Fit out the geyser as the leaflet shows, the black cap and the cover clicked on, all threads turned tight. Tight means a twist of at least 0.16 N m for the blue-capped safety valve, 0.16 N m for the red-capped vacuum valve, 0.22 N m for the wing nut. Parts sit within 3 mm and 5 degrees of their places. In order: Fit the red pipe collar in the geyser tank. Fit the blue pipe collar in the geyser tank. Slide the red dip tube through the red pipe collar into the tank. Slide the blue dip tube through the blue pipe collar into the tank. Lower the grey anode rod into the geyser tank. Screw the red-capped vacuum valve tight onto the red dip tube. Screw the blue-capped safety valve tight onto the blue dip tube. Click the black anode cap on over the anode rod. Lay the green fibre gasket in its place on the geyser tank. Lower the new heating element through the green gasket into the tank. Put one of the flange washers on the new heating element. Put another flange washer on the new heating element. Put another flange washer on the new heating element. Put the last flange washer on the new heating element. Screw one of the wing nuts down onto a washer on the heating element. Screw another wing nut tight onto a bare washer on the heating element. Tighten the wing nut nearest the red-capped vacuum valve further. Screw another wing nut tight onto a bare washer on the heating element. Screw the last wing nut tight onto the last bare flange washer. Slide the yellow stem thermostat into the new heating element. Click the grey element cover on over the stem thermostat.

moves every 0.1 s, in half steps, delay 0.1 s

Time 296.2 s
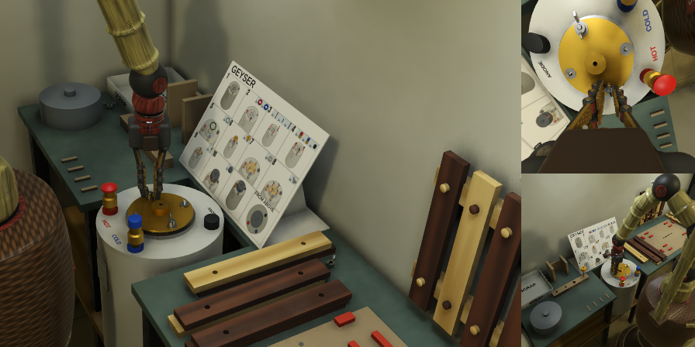C533 R450729585500600500402500482017e414567551

hold
hold
R498496497500504500510
R498496497500504500506
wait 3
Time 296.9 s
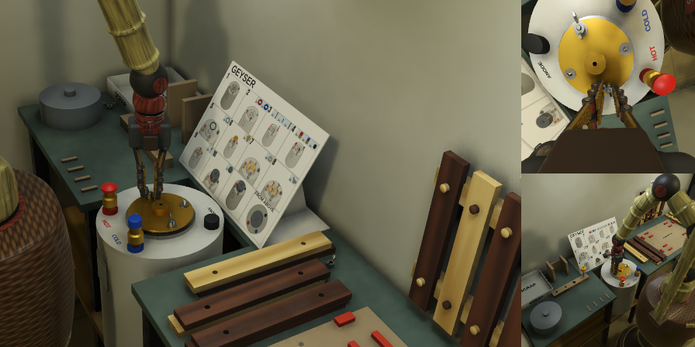C533 R450729585500600500402500483021e414567551

hold
hold
hold
hold
R498476497
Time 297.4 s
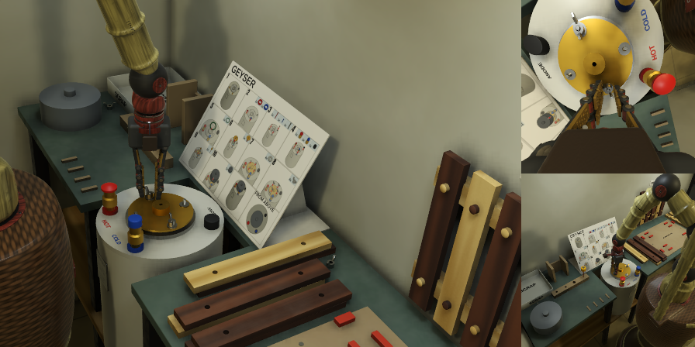C533 R450729585500600500401500484023e414567551

R503456493
R525446480
R551452461500500500506
R577468445
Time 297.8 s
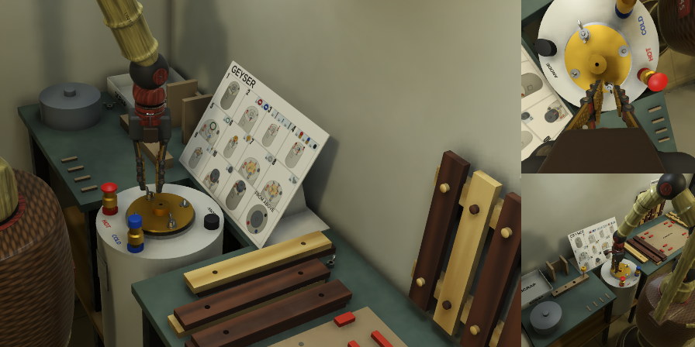C533 R451722583500600500401500484023e411563547

R590488440
R592500436499502498500
R591502434499504498500
R591502434499506498500
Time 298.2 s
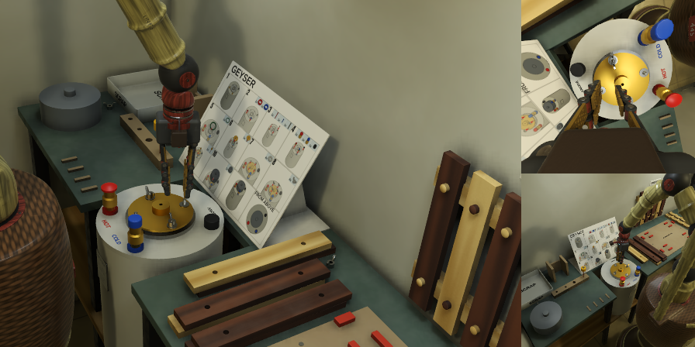C533 R469718572500600501401500484029e418563540

R591502434499508498500
R591504434499508498500
R591504434497510499500
R594504435497510499500
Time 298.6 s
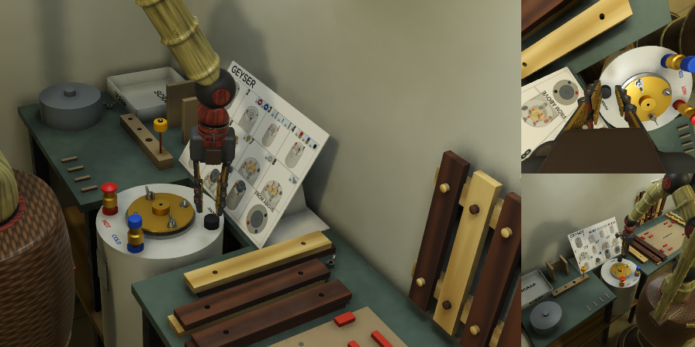C533 R488719558500600501401500489029e429567535

R594502435498510497500
R593502438498512497500
R592504440499512498500
R597504444499510498500
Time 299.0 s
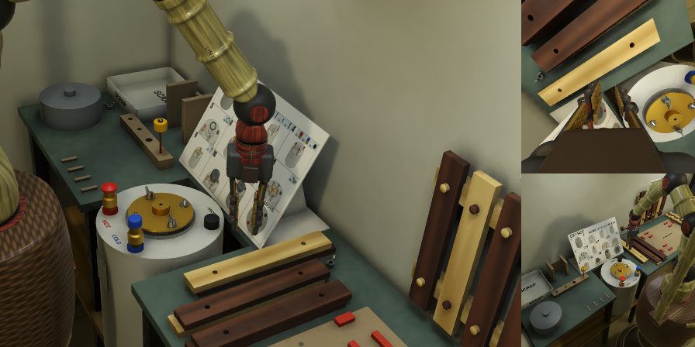C533 R510720543500600500400500498029e443574528

R602504451499510498500
R604502466499510498500
R606502486499508498500
R602504517498506497500
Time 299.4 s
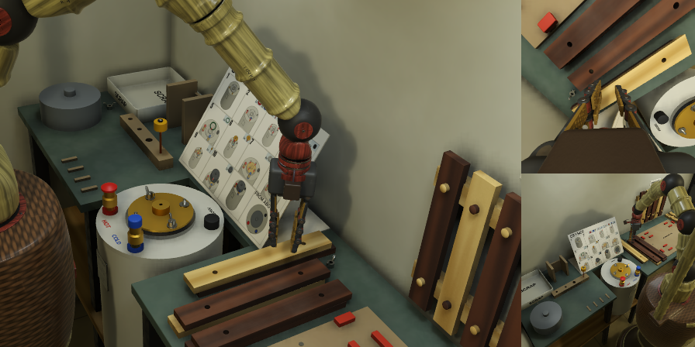C533 R529721535499600500400499505029e453581524

R593510539
R575518545501502497500
R555528536501504497500
R532528520
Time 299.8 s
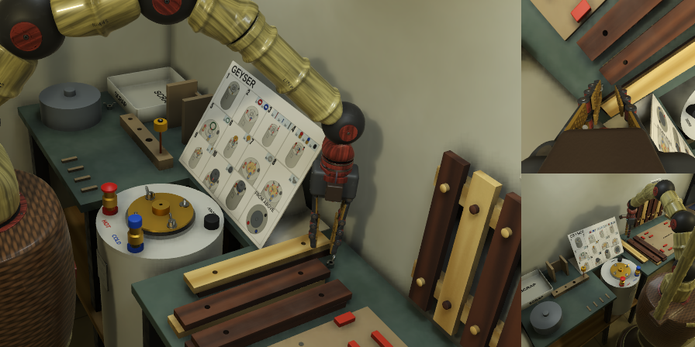C533 R549724540499600500400499508029e464593528

R512524511
R501514506
R498508504
R498504501
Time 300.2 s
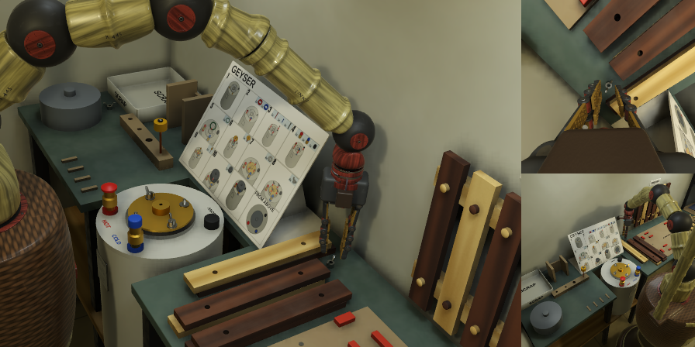C533 R554730543500600500400500509029e468600529

hold
hold
hold
hold
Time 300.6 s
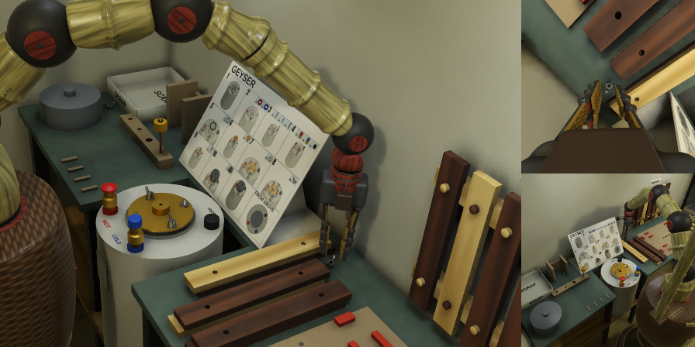C533 R554730543500600500400500509029e469600529

hold
hold
R495498503
hold
R497496502
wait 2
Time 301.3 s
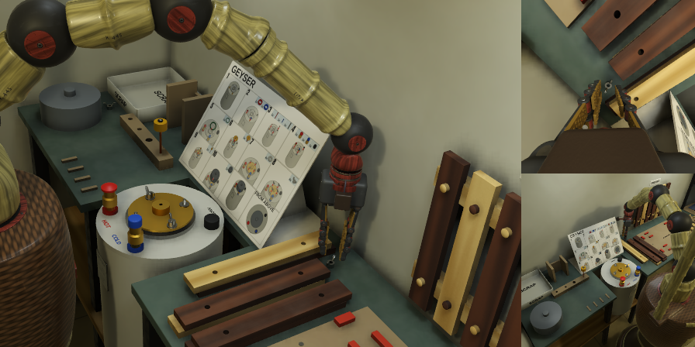C533 R554730543500600500400500509029e468600530

R496508500
R496520500
R496530500
R498530501
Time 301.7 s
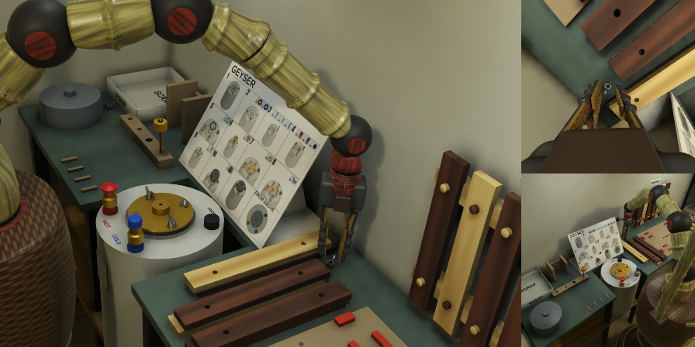C533 R553733543500600500400500509029e469601530

R497528502
R496520500
R497506499
hold
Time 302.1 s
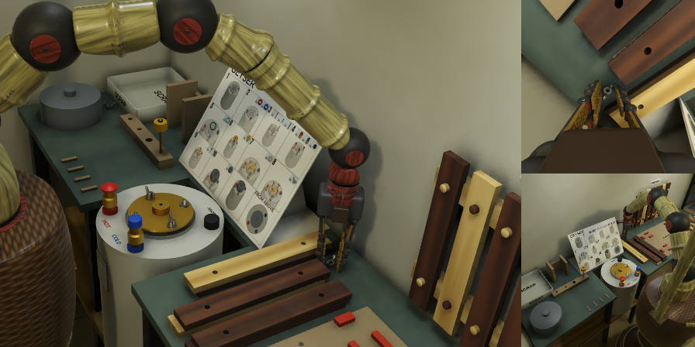C533 R553740543500600500400500509029e471605530

hold
R498496501500500500483
hold
hold
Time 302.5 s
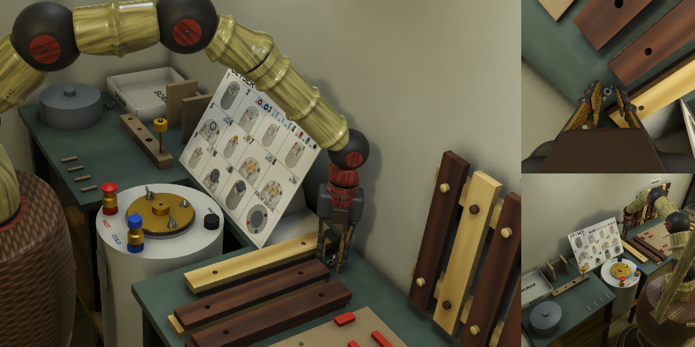C533 R553740543500600500400500509029e471605530

hold
hold
hold
hold
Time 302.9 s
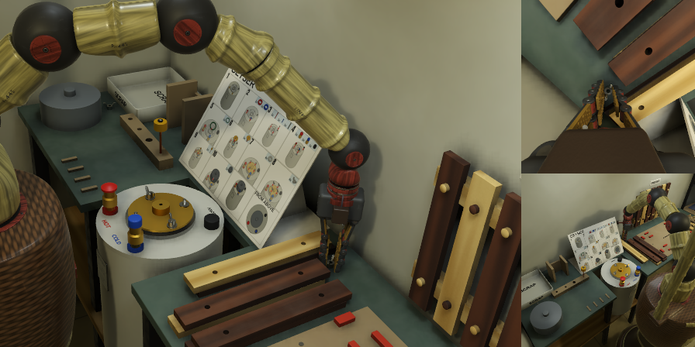C533 R554739543500600500400500509015e471605530

hold
R498496501500500500496
hold
hold
hold
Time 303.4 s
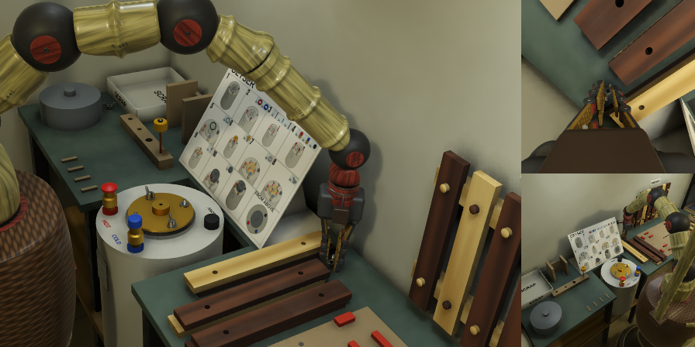C533 R554739544500600500400500509015e471606530

hold
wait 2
R497478499500492500500
R493456497500482500500
R482428490500470500500
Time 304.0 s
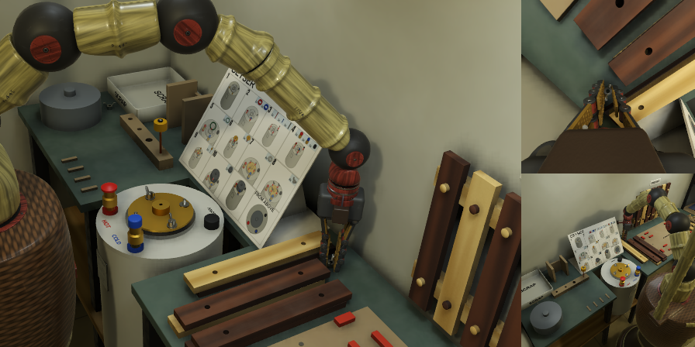C533 R554739543500600500400500507014e471605530

R463416478500462500500
R442428463500468500500
R419452453498474501500
R403476466499462503500
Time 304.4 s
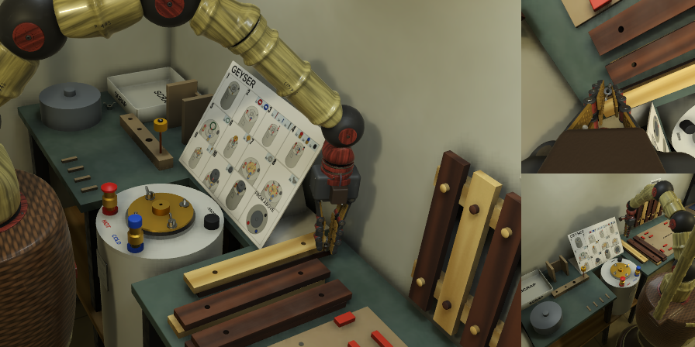C533 R547724539501600500401501484014e462591527

R398486491499442503500
R402492516499424503500
R412490533498412501500
R423488543498408501500
